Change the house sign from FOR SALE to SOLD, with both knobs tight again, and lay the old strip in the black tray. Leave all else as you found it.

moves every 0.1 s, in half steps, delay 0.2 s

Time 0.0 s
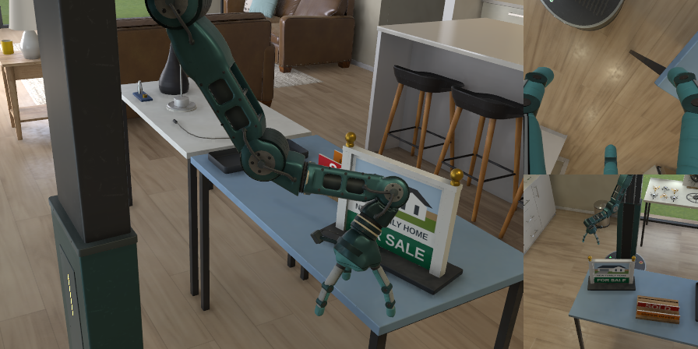C525 R552689502500600500586500550148t500416653i573542653m427542653e503617520

hold
R500500503503502494500t500506500i495497500m505497500
R500502508508506483500t500512500i490494500m510494500
R502502530512518470500i490494500m510494500
R507500559516532460500t500509500i491495500m509495500
R512498586516546460500t500506500i491495500m509495500
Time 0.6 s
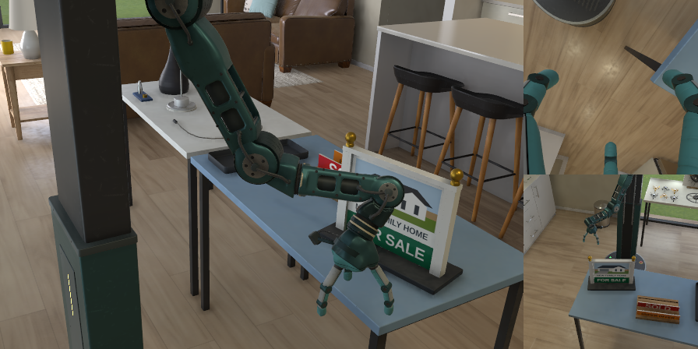C525 R552690504512599504589488545131t500426653i564537653m436537653e497620521

R516496603515556467500t500505500i491495500m509495500
R519490614512562478500t500505500i491495500m509495500
R519484614511564488500t500507500i491495500m509495500
R516478614510566495500t500508500i491495500m510495500
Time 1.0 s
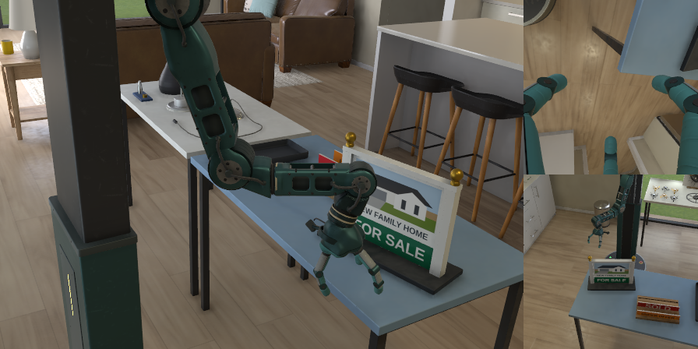C525 R556688525537593503593463507111t500433653i554531653m446531653e486625526

R515472613510568501500t500508500i490494500m510494500
R513464611513570504500t500508500i490494500m510494500
R510458609514570505500t500508500i490494500m510494500
R507452606516568507500t500508500i490494500m510494500
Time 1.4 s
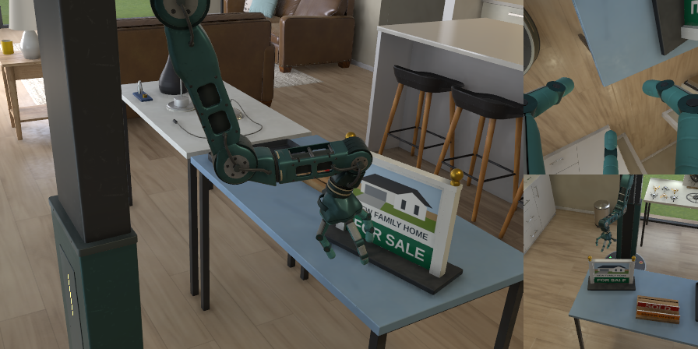C525 R560683548536593490583463459087t500443653i543525653m457525653e489623533

R506446605519568507500t500508500i489494500m511494500
R503438599519568507500t500511500i495497500m505497500
R498434595519566507500t500512500i495497500m505497500
R494428591517564508500t500512500
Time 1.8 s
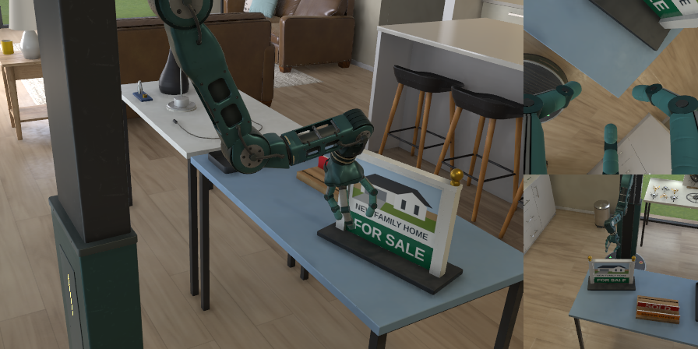C525 R561672570526595485554473420063t500453653i532518653m469518653e494620540

R491424585514558508500t500505499i491495498m509495498
R491420577509546508500t500515495i478487491m521488491
R488418568502534513500t500503499i497498499m502499499
R489434550495516517500t500501501i506504502m494504502
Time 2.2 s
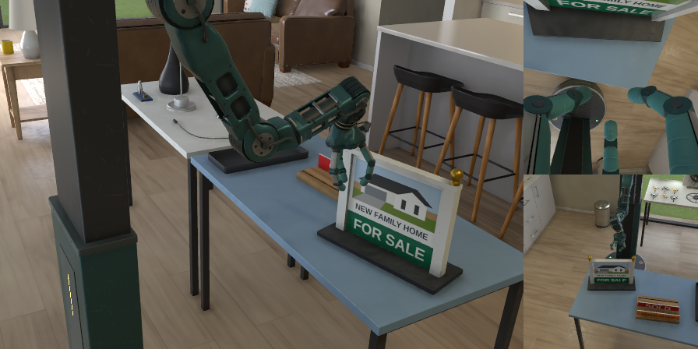C525 R559656588515598486518484403042t500466652i523513651m477513651e499616548

R494460527489498517500
R496482510492490512500
hold
hold
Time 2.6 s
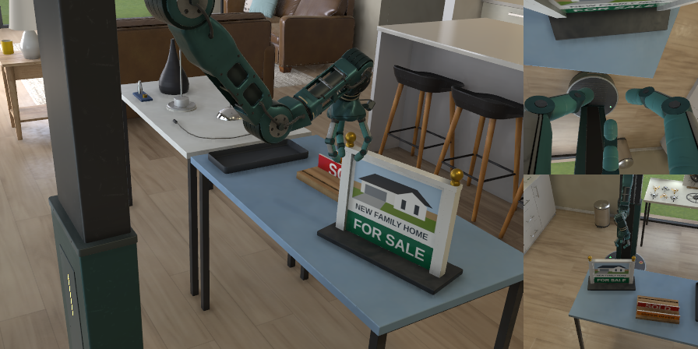C525 R557646595504598481516480403049t500466653i528516653m472516653e506610556

hold
hold
B502500500
B511500500
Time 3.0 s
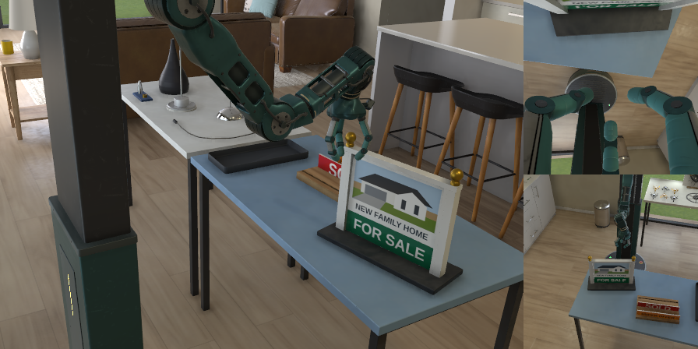C525 R557646595504598481517480403050t500466653i529517653m471517653e506609556

B523500500
R506502503499500501500 B531500500
B527500500
hold
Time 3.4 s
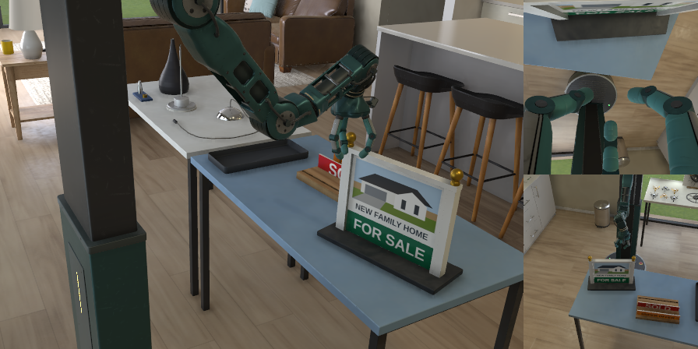C525 R563645598504598481517480403050t500466653i529517653m471517653e513609560

hold
hold
hold
hold
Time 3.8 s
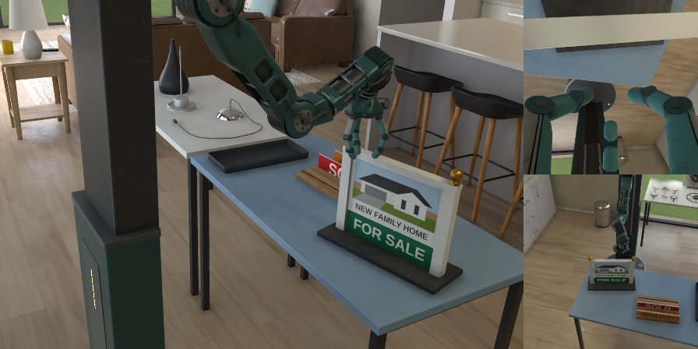C525 R567646601503598480517480404050t500466653i529517653m471517653e516609562

hold
hold
hold
hold
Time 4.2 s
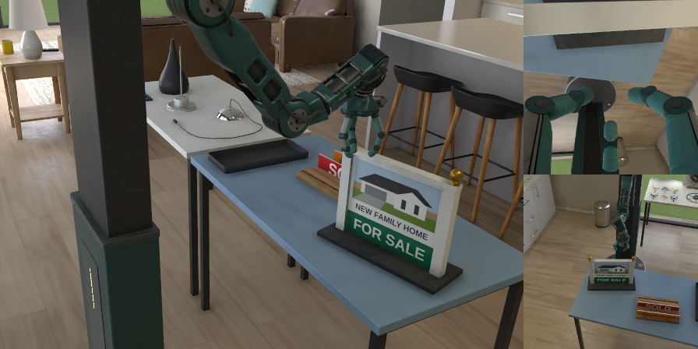C525 R567646601503598480517480404050t500466653i529517653m471517653e516609561

hold
R497496497
R504484501500506500500
R507468504501512501500
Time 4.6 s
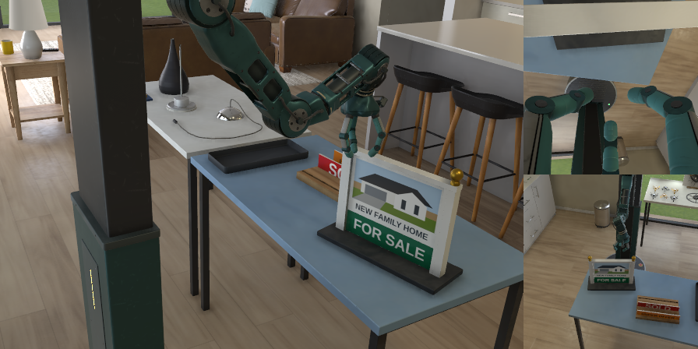C525 R566645600503598480517480403050t500466653i529517653m471517653e516609561

R510444510501522501500
R513430518499530501500
R514428538496536502500
R513440562496536502500
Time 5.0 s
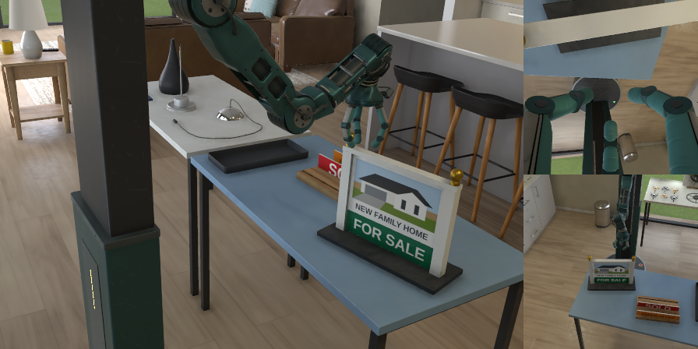C525 R568635602500598481503481402050t500466653i529517653m471517653e520605564

R510464586493536502500
R506486599493536502500
R497508599493536502500
R491522591494536500500
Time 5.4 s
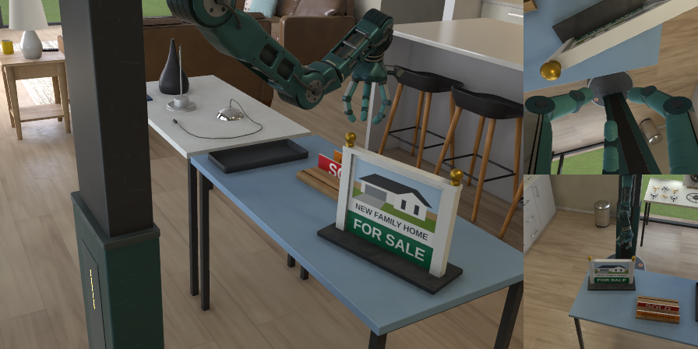C525 R570626618492597477477476406050t500466653i529517653m471517653e524593577

R491534574496534499500
R493542557497532497500
R495542537500526497500
R499534518500516497500
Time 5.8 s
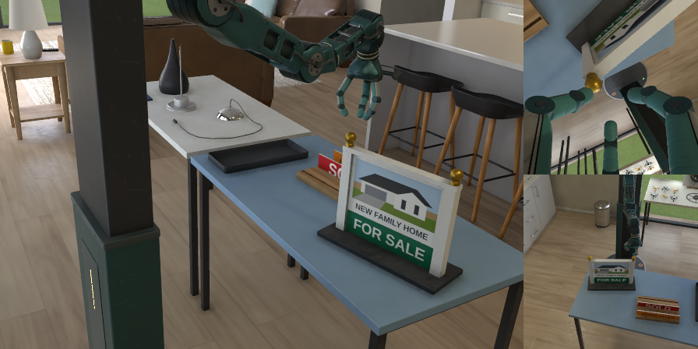C525 R569632635485596475454471416050t500466653i529517653m471517653e524582587

R500520506501508499500
hold
hold
hold
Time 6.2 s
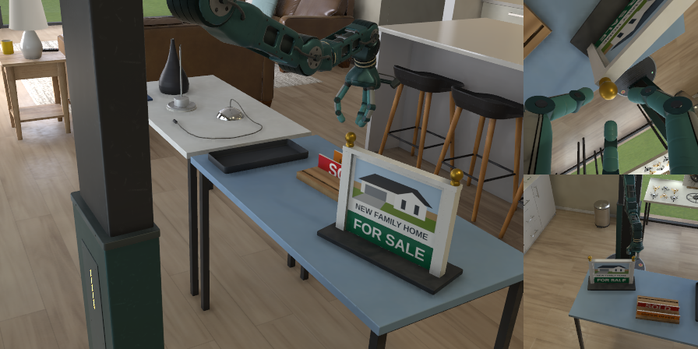C525 R569637637484596477447472420050t500466653i529517653m471517653e523581588

R496512496503496497500t500503500i497498500m503498500
R491526492505494494500t500504499i495497498m505497498
R490538490505494494500t500513496i484491494m516491494
R493544490506496497500t500502499i497499499m502499499
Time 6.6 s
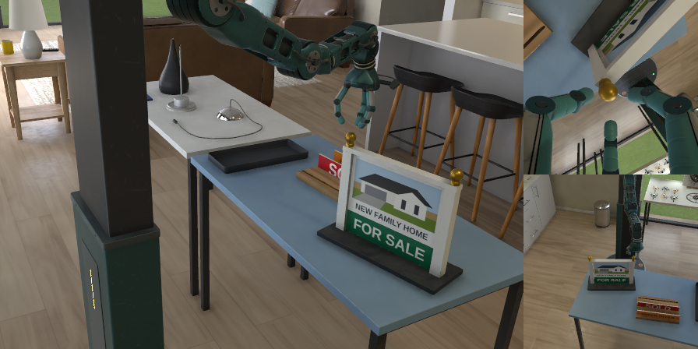C525 R568640636487597479449475418045t500469652i527515653m473515652e521586586

R497542494t500508498i490494497m510494497
R500532497t500495502i507504503m493504503
R500516500
Rt500494502i508505503m492504503
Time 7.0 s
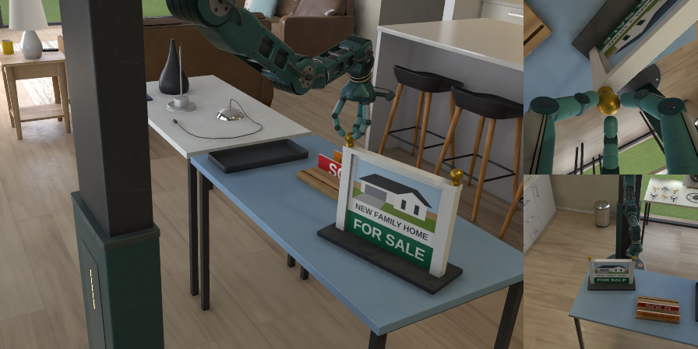C525 R567648635489597481450478416028t500475651i518511650m481511650e519591584

Rt500498501i504502501
Rm499501500
R500500500t500503500i497499500m503499500
Rt500508500i492496500m508496500
Rt500503499i496498499m504498499
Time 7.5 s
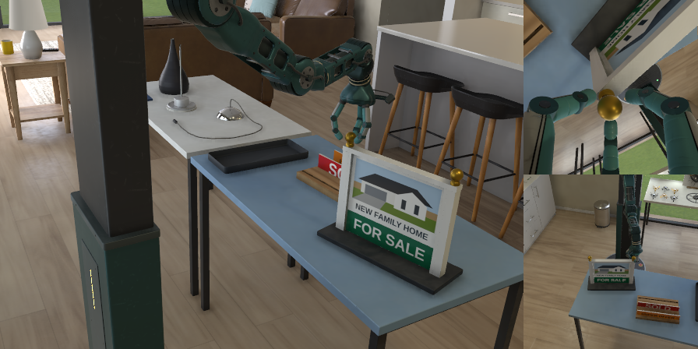C525 R567649635489597481450478416042t500471653i525515652m475515652e519592583

R501498501500498500500t500515494i481489491m519489491
Rt500501500i497498500m503498500
R500500500500496500500t500501500i499500500m501499500
R500498500500492500500t500514494i483490491m518490491
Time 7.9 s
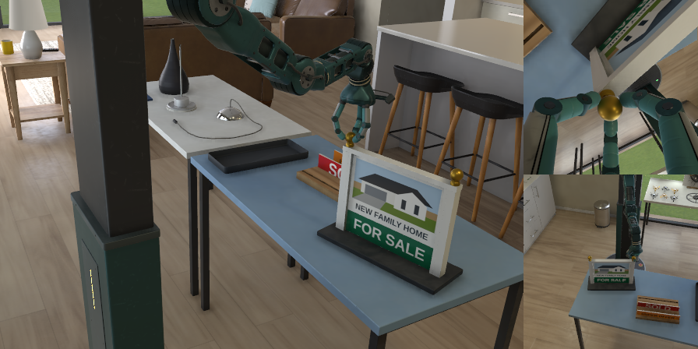C525 R567649635489597480451477416027t500477651i518510651m481511651e519591584

R500500500500482500500t500528484i467481475m533481475
R499500501500470500500t500534478i461478466m539477465
R499498501500436500500m538478466
R497496500500400500500i463478468m538478468
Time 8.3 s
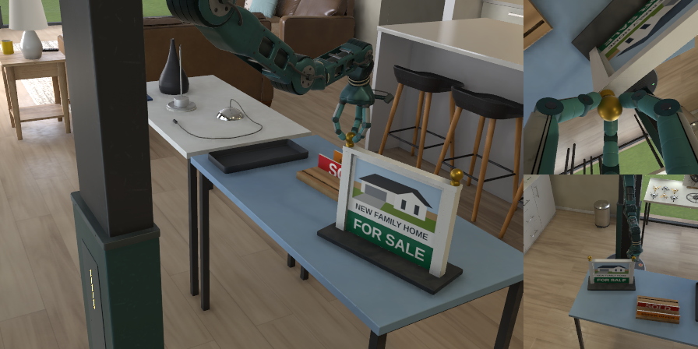C525 R567649635491597479462477411024t500478651i517510650m483510651e520591584

R497496500500384500500t500532480
R496496499501380501500
R496496499501380501500
R496496499501380501500
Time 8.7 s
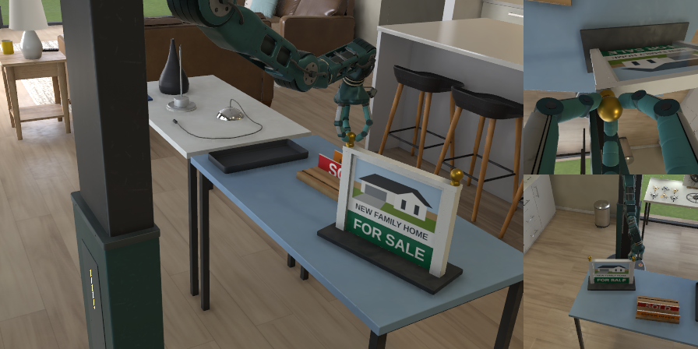C525 R567649635509597478536477410024t500479651i517510650m483510650e522588584

R497496497500380500500
R497496497500380500500
R497496497500380500500
R498496496499380501500
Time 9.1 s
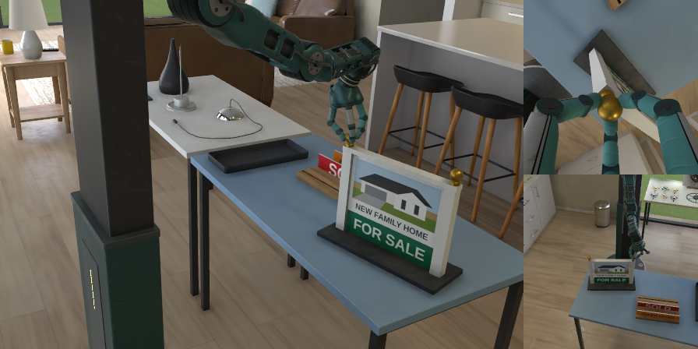C525 R567649635522597493593476470024t500479651i517510650m483510650e524582587

R498496496499380501500
R498496496499380501500
R498496496500380500500
R501496496500380500500
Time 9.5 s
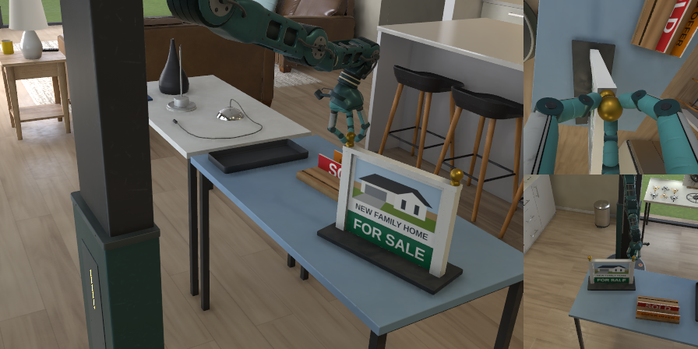C525 R567649635520597512582477552024t500479651i517510650m483510650e526574590

R501496496500380500500
R501496496499380499500
R501496499499380499500
R501496499499380499500
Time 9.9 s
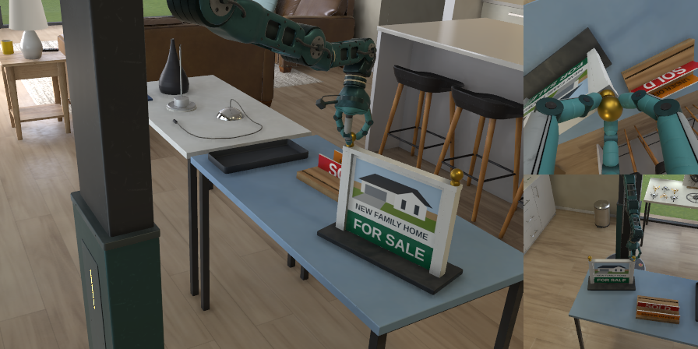C525 R567649635503597523513477596024t500479651i517510650m483510650e523578590

R501496499499378499500
R503496500500380500500
R503496500500378500500
R503496500501378499500
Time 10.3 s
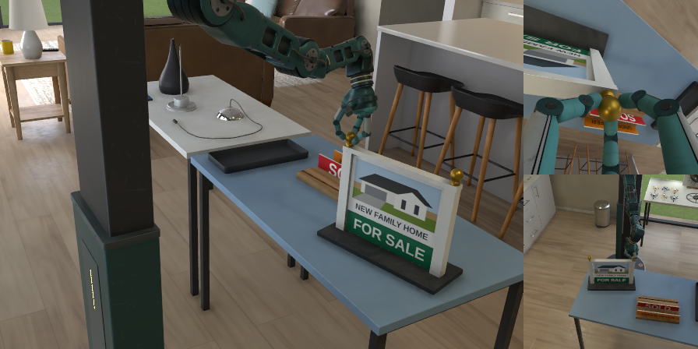C525 R567649635484597516434477572024t500479651i517510650m483510650e521584589

R501496501501380499500
R501496501501380499500
R501496501503380500500
R500496503503386500500
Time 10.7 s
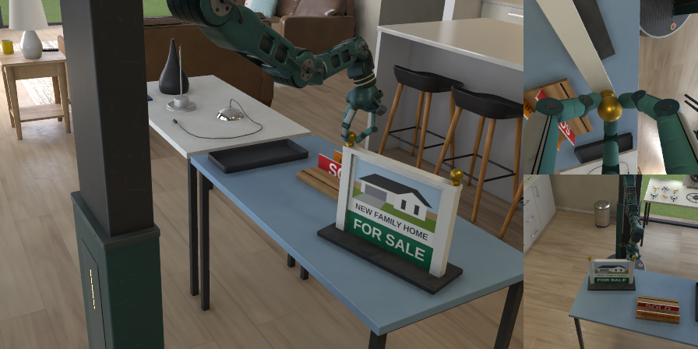C525 R567649635477597497403477495024t500479651i517510650m483510650e519589586

R501496501504428498500
R501496501504472498500
hold
hold
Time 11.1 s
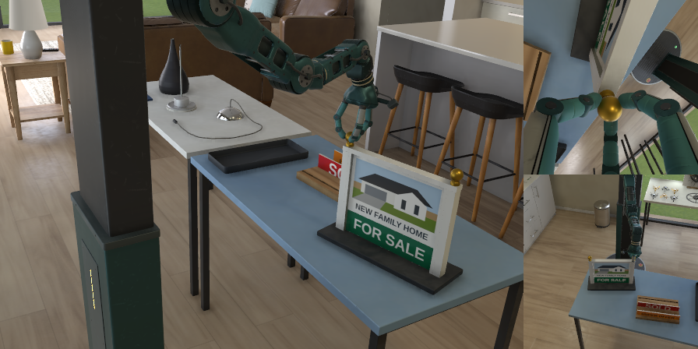C525 R567649635482597486419477445024t500479651i517510650m483510650e519591584

Rt500525486i470483478m530482478
R503496500500502500500t500509496i489493494m512493494
R503496500500508500500t500499500i500500501m500500501
R501496499501518499500t500499500i501500500m499500500
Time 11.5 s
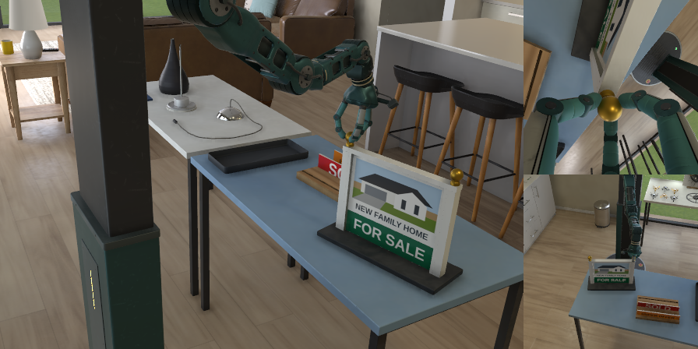C525 R567649635481597487419477446025t500478651i517510650m483510651e519591584

R501496499503554500500t500499500i501501500m499500500
R500500497501592501500t500499499i501501499m499500499
R500500497500610500500t500498499i502501499
R500500497499612499500
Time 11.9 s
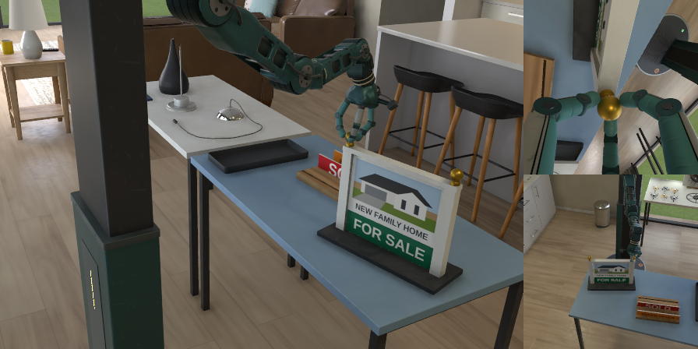C525 R567648635478597495405477479031t500475651i519511651m479512652e519590585

R499500499500612500500t500499500m501500499
R499500499500612500500t500501500
R497500497500614500500
R497500497500614500500
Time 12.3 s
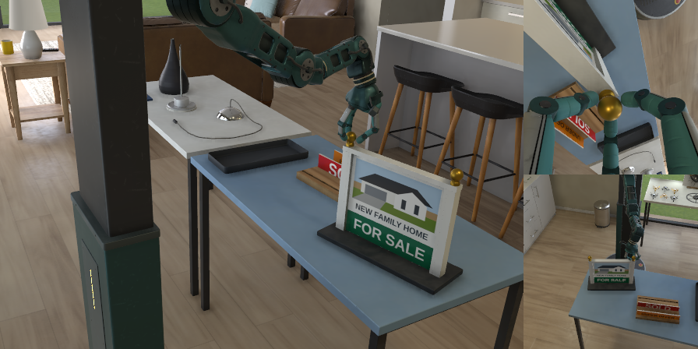C525 R567648635482597513420477555033t500474651i521512650m479512651e520587588

R499500499500614500500
R499498499500614500500
R497498500500612500500
R497500500499612501500
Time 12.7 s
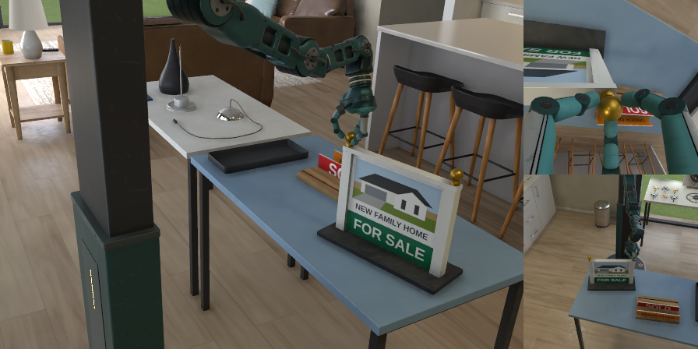C525 R567648635498597523487477597032t500475650i521512650m479512651e522580590

R497498500500612500500
R497498500500612500500
R497500500501612501500
R500498500501614501500
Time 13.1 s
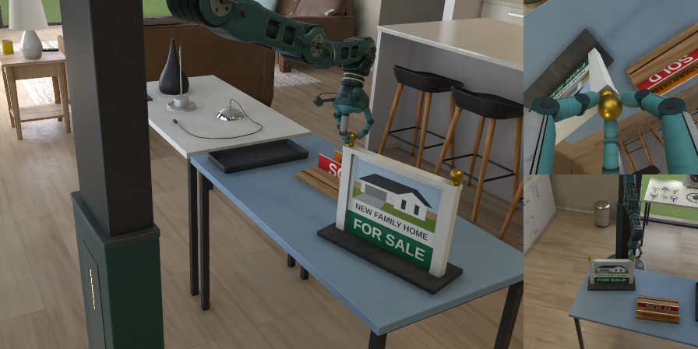C525 R566648635515597517561477576032t500475650i521512650m479512651e525575591

R500502500500614500500
R500500503500614500500
R500500503500614500500
R501500501500614500500
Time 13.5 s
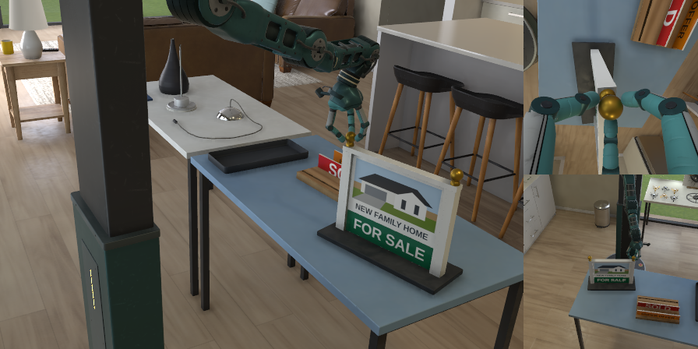C525 R566648635523597501597477506032t500475650i521512650m479512651e525578589

R501500501500612500500
R501500501501612499500
R504500501501612499500
R503500500503612500500t500500501i501500501m499501501
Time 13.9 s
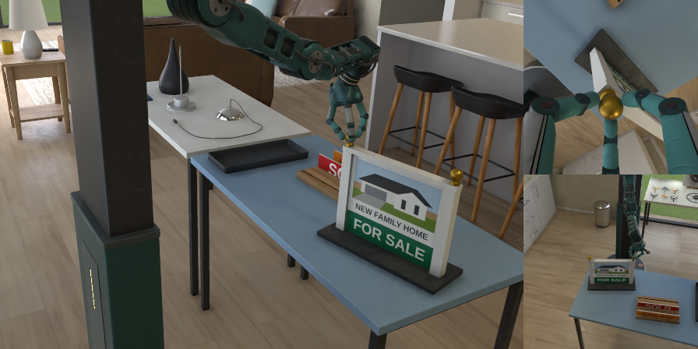C525 R567648635517597484570477432032t500475650i521512650m479512651e523585586

R503500500500614500500t500499501i501501501
R503500500500614500500i502501501m498501501
R503500500500614500500t500499500
R501500499501604499500t500498500m498501500
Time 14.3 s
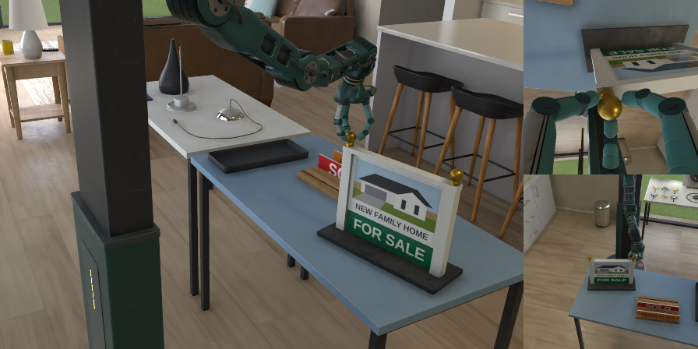C525 R567648635499597477497477403034t500474651i522513651m478513652e521589584

R500500500501566499500t500498501i502501501
Rm498501501
Rt500499501
Rt500499500
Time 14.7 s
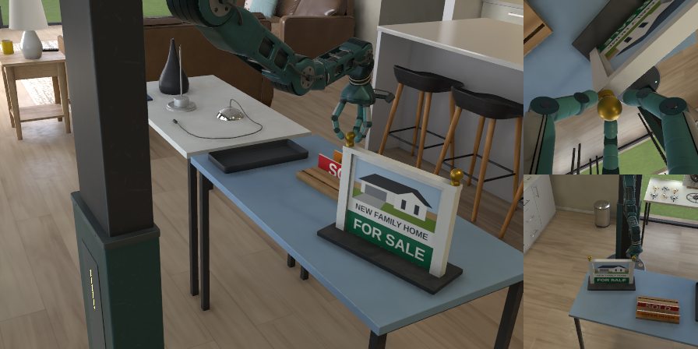C525 R567648635489598481451478416038t500472652i524514652m477514652e519591584

Rt500502500i498499500m502499500
Rt500505500i496498500m505497500
hold
R499502499500498500500t500505500i496498500m504497500
R500502500500494500500t500502499i497498499m504498498
R500500500500486500500t500511495i487492493m514492493
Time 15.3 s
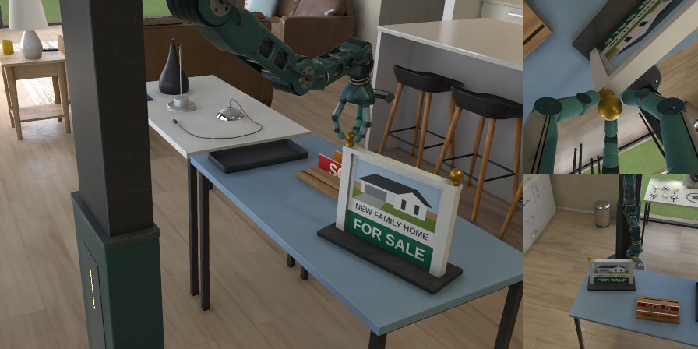C525 R567648635489598481451478416031t500476652i521512652m480512653e519592583

R499498499500470500500t500518491i479488487m522487487
R497498500500436500500t500518491i479488487m522487486
R497498500499400501500t500519491i478487487m523487486
R497496500500382500500t500520490i476486485m525486484
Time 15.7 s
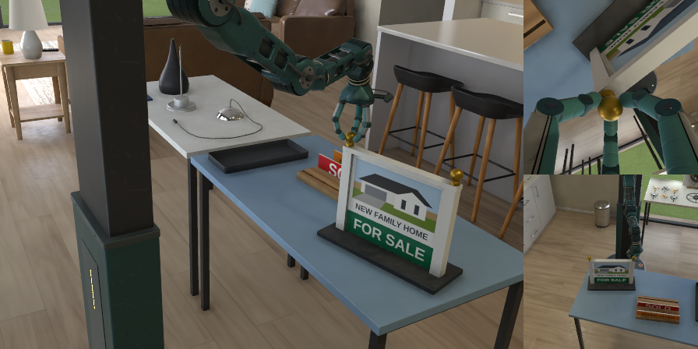C525 R567649635493597479466478409025t500478651i518510651m482510651e520591583

R496496499500380500500t500523488i473484482m527484481
R496496499500380500500
R497496497500380500500
R497496497501380501500i474485483m527484482
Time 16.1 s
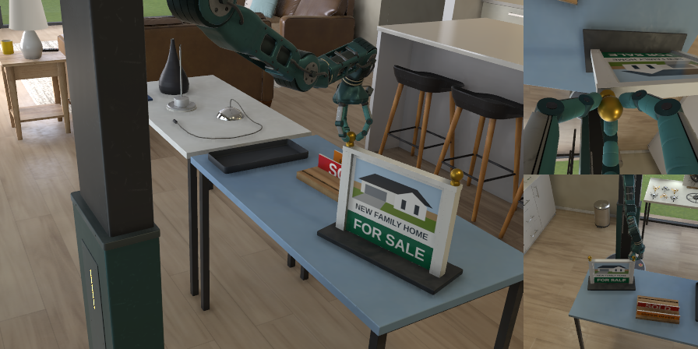C525 R567649635511597479545477414025t500479651i518510651m483510651e522587585

R497496497499380501500
R498496496499380501500
R498496496500380500500
R498496496500380500500
